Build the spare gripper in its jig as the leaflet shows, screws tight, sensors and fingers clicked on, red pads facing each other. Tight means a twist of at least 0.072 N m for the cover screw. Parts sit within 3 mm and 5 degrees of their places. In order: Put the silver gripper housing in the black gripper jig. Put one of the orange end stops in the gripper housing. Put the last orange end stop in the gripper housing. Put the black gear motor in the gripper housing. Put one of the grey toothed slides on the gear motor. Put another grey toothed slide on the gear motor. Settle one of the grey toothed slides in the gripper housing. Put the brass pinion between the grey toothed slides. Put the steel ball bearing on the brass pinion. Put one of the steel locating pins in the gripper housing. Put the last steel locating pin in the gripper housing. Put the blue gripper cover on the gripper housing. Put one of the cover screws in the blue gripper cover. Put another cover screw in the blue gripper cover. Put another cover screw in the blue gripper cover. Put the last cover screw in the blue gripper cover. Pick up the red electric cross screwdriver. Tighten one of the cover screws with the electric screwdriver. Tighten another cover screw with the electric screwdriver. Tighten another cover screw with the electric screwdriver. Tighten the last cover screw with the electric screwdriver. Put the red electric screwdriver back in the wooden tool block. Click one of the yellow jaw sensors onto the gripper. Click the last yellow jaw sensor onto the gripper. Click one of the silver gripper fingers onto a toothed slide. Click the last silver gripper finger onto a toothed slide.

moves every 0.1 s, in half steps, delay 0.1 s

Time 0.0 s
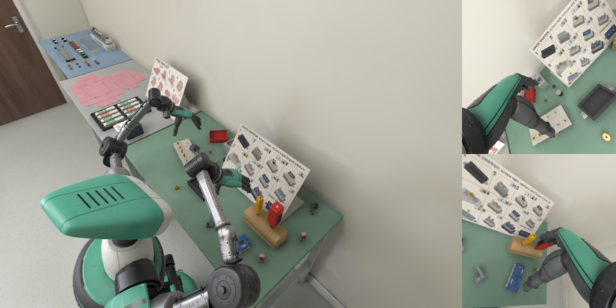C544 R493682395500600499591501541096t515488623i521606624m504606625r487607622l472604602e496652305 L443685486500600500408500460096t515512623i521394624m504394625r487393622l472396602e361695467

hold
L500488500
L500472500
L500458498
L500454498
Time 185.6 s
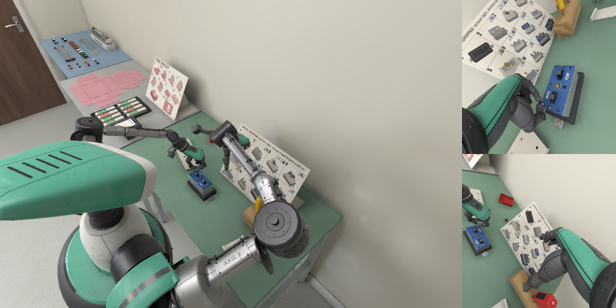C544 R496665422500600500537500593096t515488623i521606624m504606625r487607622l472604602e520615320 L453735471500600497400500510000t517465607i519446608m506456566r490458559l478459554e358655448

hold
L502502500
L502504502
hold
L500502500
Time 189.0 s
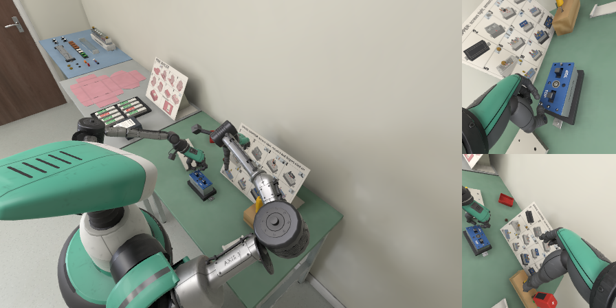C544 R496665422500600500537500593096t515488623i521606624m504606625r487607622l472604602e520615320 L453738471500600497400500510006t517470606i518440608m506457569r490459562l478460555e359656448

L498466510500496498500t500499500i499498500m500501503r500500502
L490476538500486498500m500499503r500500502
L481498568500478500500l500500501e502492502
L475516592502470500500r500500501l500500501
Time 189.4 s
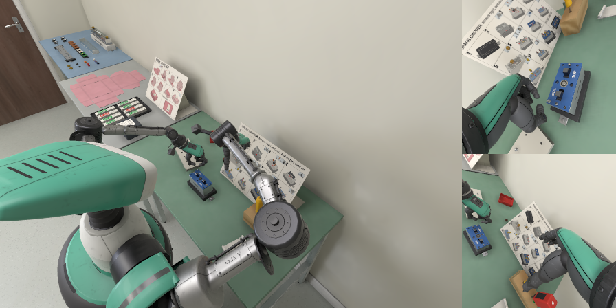C544 R496665422500600500537500593096t515488623i521606624m504606625r487607622l472604602e520615320 L451734478501600497400501500006t517468606i518438608m506457573r490459564l479461559e358654448

L473524604504466500500r500501501
L471532606502466500500
L473530604502466498500r500501501
L475526594504468500500
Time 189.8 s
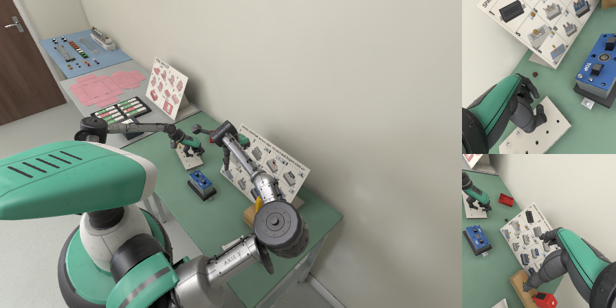C544 R496665422500600500537500593096t515488623i521606624m504606625r487607622l472604602e520615320 L446739501502600498403501476006t517468606i518437608m506456574r490460565l479461560e363657450

L477524582504472500500
L483526566504478500500
L486530548504484500500
L492530526502490500500
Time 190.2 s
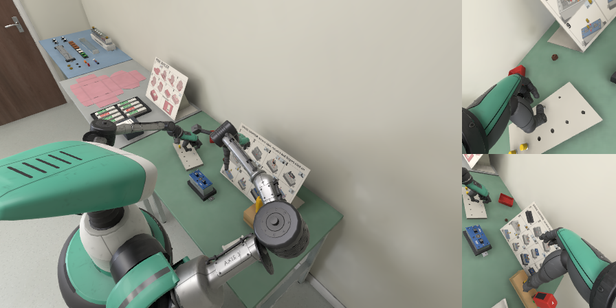C544 R496665422500600500537500593096t515488623i521606624m504606625r487607622l472604602e520615320 L442745516502600500409502460006t517468606i518437608m506456574r490460566l479461560e369661451

L498526512
L500518502
hold
hold
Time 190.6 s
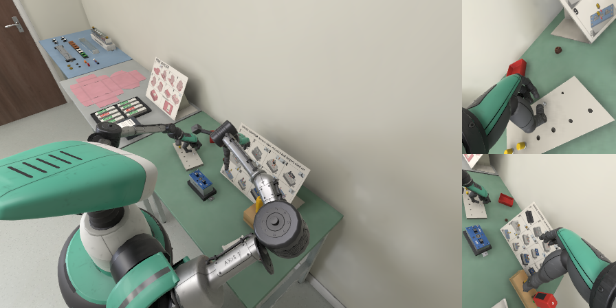C544 R496665422500600500537500593096t515488623i521606624m504606625r487607622l472604602e520615320 L442749518502600500409502458006t517468606i518437608m506456574r490460566l479461560e371663451

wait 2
L502502500
L502506500
L502508498500500502500
L500508498
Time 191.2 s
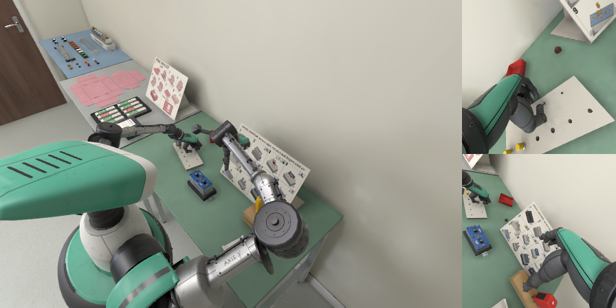C544 R496665422500600500537500593096t515488623i521606624m504606625r487607622l472604602e520615320 L442750517502600500409502458006t517468606i518437608m506456574r490460566l479461560e372664451

L500506500500500502500
L500508500
L502508500
L500508500
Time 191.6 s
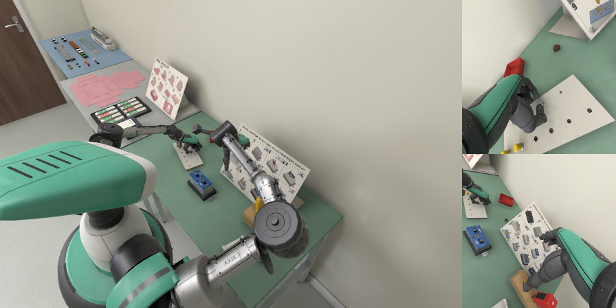C544 R496665422500600500537500593096t515488623i521606624m504606625r487607622l472604602e520615320 L442752517500600500409501458006t517468606i518437608m506456574r490460566l479461560e373665451

L500508500
L500510500
L500510498
L500510500
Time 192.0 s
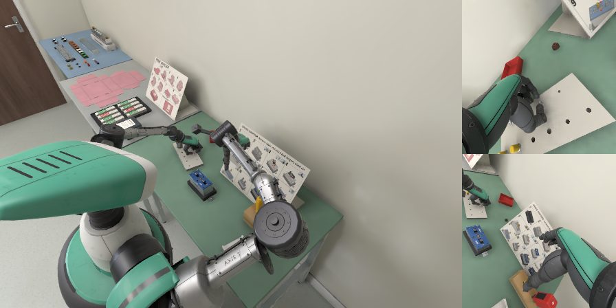C544 R496665422500600500537500593096t515488623i521606624m504606625r487607622l472604602e520615320 L442754517501600500409501458006t517468606i518437608m506456574r490460566l479461560e374666451

L500508500
L498510500
L500500500
Li500499501
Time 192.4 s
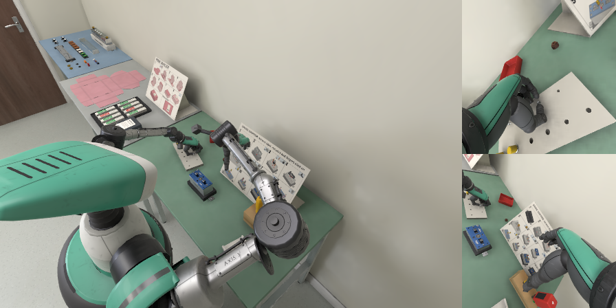C544 R496665422500600500537500593096t515488623i521606624m504606625r487607622l472604602e520615320 L442755518501600501409501458006t517468606i518438607m506456574r490460566l479461560e375667451

L500500500
hold
hold
hold
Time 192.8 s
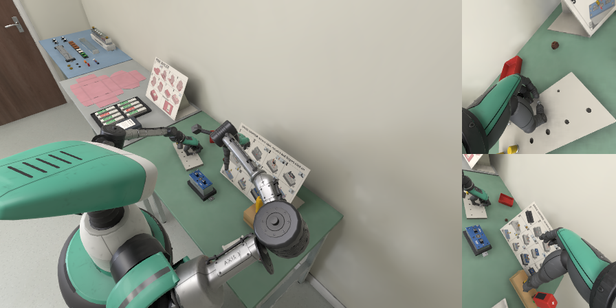C544 R496665422500600500537500593096t515488623i521606624m504606625r487607622l472604602e520615320 L442755517501600500409501458006t517468606i518438608m506456574r490460566l479461560e374667451

L498496500
hold
L500496502
hold
Lt500495500i500505500
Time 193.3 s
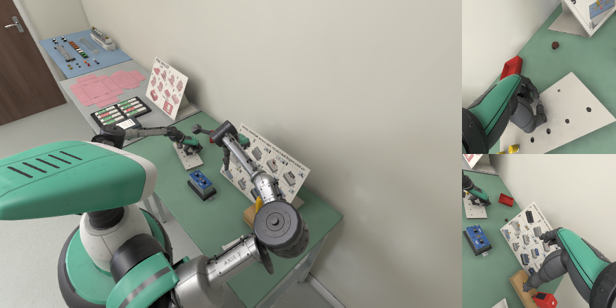C544 R496665422500600500537500593096t515488623i521606624m504606625r487607622l472604602e520615320 L442754518501600500409501458006t517468606i518437608m506456574r490460566l479461560e374667451

hold
Li500505500
Li500505500
Li500505500
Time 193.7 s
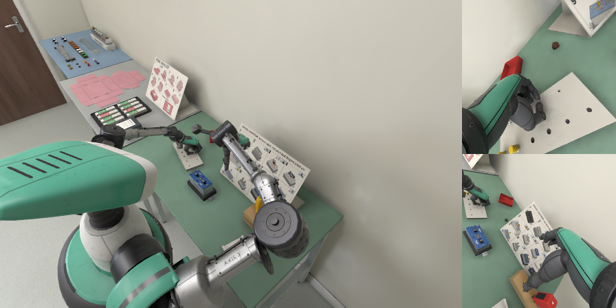C544 R496665422500600500537500593096t515488623i521606624m504606625r487607622l472604602e520615320 L442754518501600500409501458000t517463606i518443608m506456574r490460566l479461560e374666451

Lt500504500i500501499
Lt501500499i501502498m500500499r500500499l500500499
Lt501498498m500500497r500500497l501500497
L498498500i501503499
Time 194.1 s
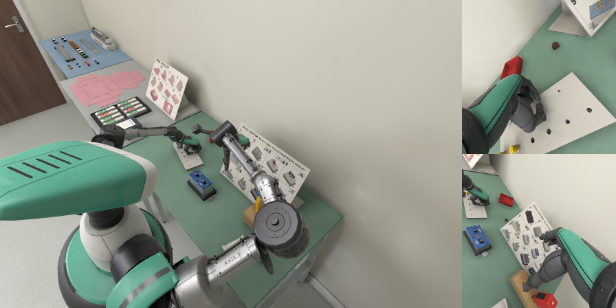C544 R496665422500600500537500593096t515488623i521606624m504606625r487607622l472604602e520615320 L442754518501600500409501458000t518465606i519445607m507456573r490460565l479461558e374666451

L498496500t500497499i500503499m500500497r500500497
L500494500i500504499m500500497r500500497l501500497
Lm500500497
L500496498t500497499m500500497r500500497
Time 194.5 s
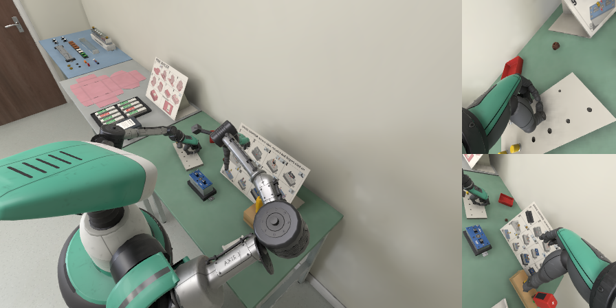C544 R496665422500600500537500593096t515488623i521606624m504606625r487607622l472604602e520615320 L442753518500600500409501458000t518465606i519446608m507456569r490460561l479461555e374666451

L500496498i501504498m500500497r500499498l500499498
Lt501496499m500500497r500499498
hold
hold
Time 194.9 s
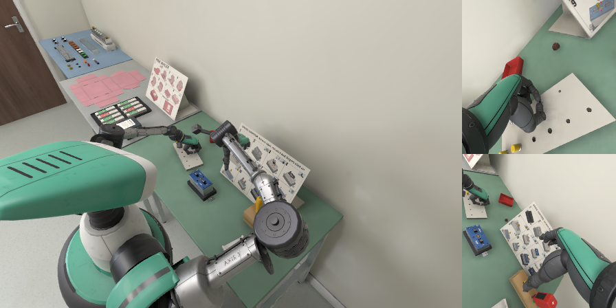C544 R496665422500600500537500593096t515488623i521606624m504606625r487607622l472604602e520615320 L442753518500600500409501458000t518465606i519446608m507456565r490459559l479460553e374666451

L500494500t500496498m500499499r499499499l500499499
L500488500
L502474498
L504460492500504500500
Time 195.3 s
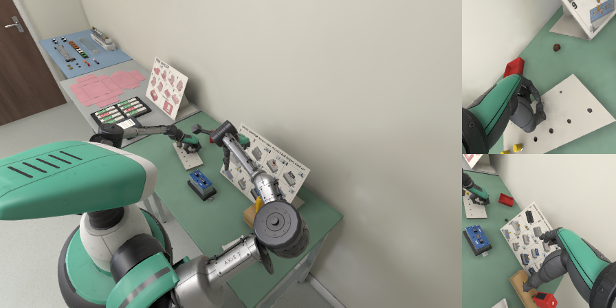C544 R496665422500600500537500593096t515488623i521606624m504606625r487607622l472604602e520615320 L442751518501600500409501458000t518465606i519446608m507455564r490459558l479459552e373665451

L512446470500518500500
L523440446498534500500
L533440424498548500500
L539444410496556500500
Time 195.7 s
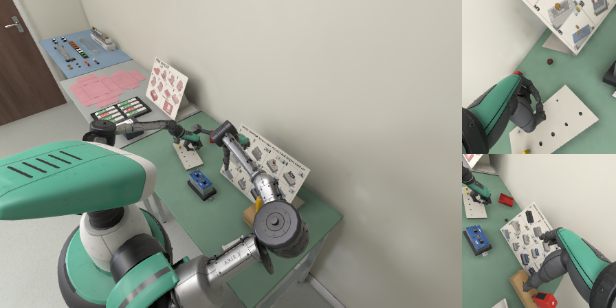C544 R496665422500600500537500593096t515488623i521606624m504606625r487607622l472604602e520615320 L447738507501600500402501479000t517464606i519446608m507455564r490459558l478459552e366659450

L543454402496558502500
L545468398496560502500e504490502
L547484394496560500500e516496506
L549494390496560500500e526502508
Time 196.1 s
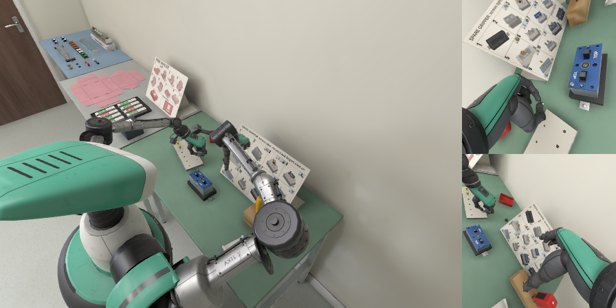C544 R496665422500600500537500593096t515488623i521606624m504606625r487607622l472604602e520615320 L456731485500600499403500523000t517464606i519446608m507455564r490459558l478459552e366657451

L547500388496558502500
L545500392496556502500
L543500402496552502500
L537500414498546500500
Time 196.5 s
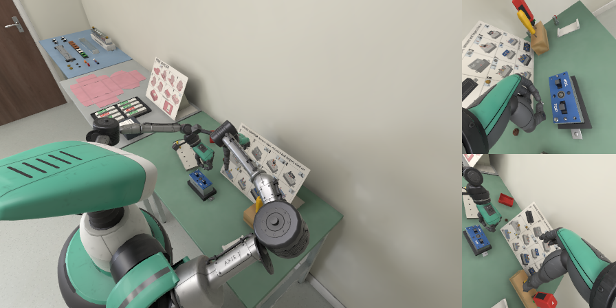C544 R496665422500600500537500593096t515488623i521606624m504606625r487607622l472604602e520615320 L464731465498600498417499556000t517464606i519446608m507455564r490459558l478459552e371658452

L531504428498538500500
L525508442498530500500
L516516466498518500500
L506522486498508500500
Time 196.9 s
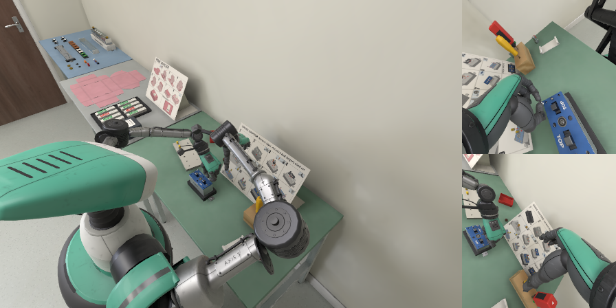C544 R496665422500600500537500593096t515488623i521606624m504606625r487607622l472604602e520615320 L470733450497600498436500577000t517464606i519446608m507455564r490459558l478459552e381662453

L500516496
hold
hold
hold
L502502502
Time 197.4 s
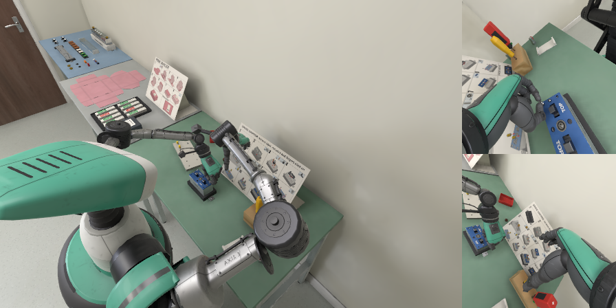C544 R496665422500600500537500593096t515488623i521606624m504606625r487607622l472604602e520615320 L470735450497600497436500577000t517464606i519446608m507455564r490459558l478459552e381663453

L502504504
hold
hold
hold
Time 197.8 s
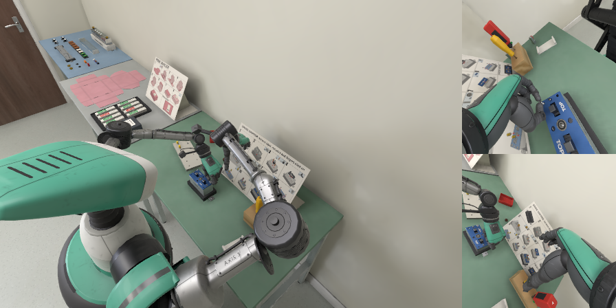C544 R496665422500600500537500593096t515488623i521606624m504606625r487607622l472604602e520615320 L470736450497600497436500577000t517464606i519446608m507455564r490459558l478459552e382663453

hold
L500500498
hold
L500504500
L500504500
L500504500e504494502
L500504498
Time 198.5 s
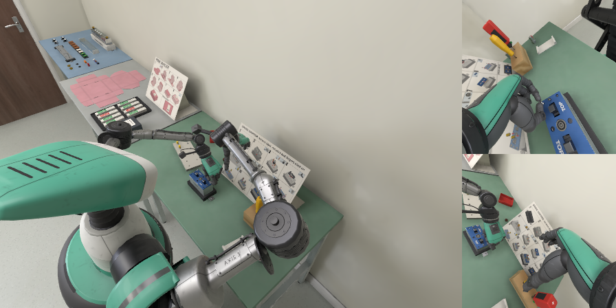C544 R496665422500600500537500593096t515488623i521606624m504606625r487607622l472604602e520615320 L471737450497600497436500577000t517464606i519446608m507455564r490459558l478459552e382663453

L500504498
L500506498
hold
L500502498
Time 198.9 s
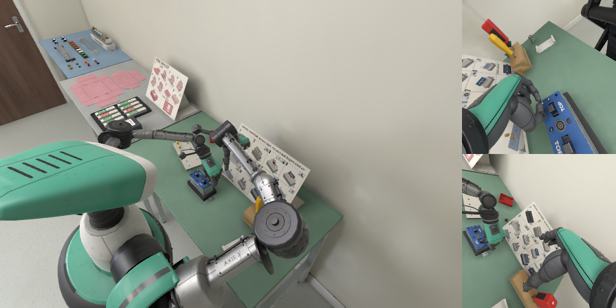C544 R496665422500600500537500593096t515488623i521606624m504606625r487607622l472604602e520615320 L471738450497600497436500577000t517465607i519446608m507455564r490459558l478459552e383663453

Li500503499r500499500
Lt501497498i500502499m500501501l500500501
Lt500496498
Lt501495498i501503498
Lt500498499i500501499
Lt500500501i500500501m500499499l500500499
Lt500501500i500499500
Lt500502500i500498500
Lt500503500i499497500
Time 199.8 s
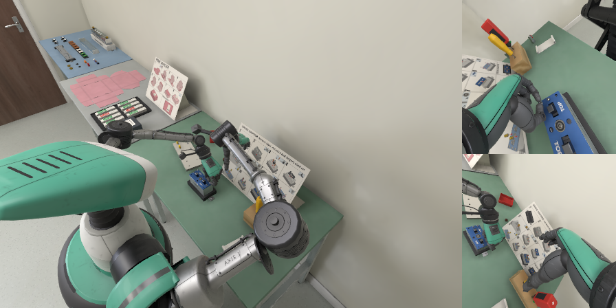C544 R496665422500600500537500593096t515488623i521606624m504606625r487607622l472604602e520615320 L471738450497600497436500577001t517466607i519446608m507455564r490458558l478459552e383663453

Lt500504500i499496500
Lt500502500i499494500m500501503r500500502l500500502
Lt500499500m500501505r500502503l500500503
L498488502t501499500i500496500m500500506r500501503l501502505
